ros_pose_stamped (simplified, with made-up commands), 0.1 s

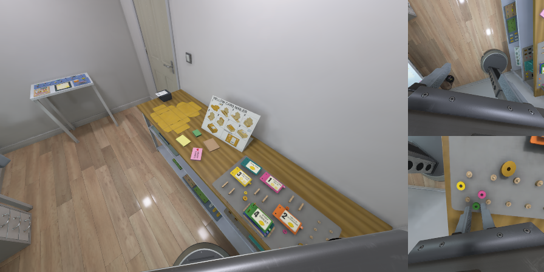R 45 -467 38, 0 0 -100, 80 -60 0, 22. L 349 468 570, 0 0 -100, 0 -100 0, 110. Base. Head -7 46. Camera 130 -10 819, 69 -9 -72, -12 -99 0
right_pose: {position: {x: 0.0453, y: -0.4666, z: 0.0379}, orientation: {x: -0.894, y: -0.447, z: -0.001, w: 0.001}}
right_gripper: {position: 0.0222}
left_pose: {position: {x: 0.3485, y: 0.4678, z: 0.5700}, orientation: {x: 1.000, y: 0.000, z: 0.000, w: 0.000}}
left_gripper: {position: 0.1100}
base: {forward: 0.0000, left: 0.0000, turn_left: 0.000}
head: {pan: -0.124, tilt: 0.802}

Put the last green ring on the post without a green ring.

right_pose: {position: {x: 0.0453, y: -0.4666, z: 0.0248}, orientation: {x: -0.895, y: -0.447, z: -0.001, w: 0.002}}
left_pose: {position: {x: 0.3487, y: 0.4679, z: 0.5699}, orientation: {x: 1.000, y: 0.000, z: 0.000, w: 0.000}}
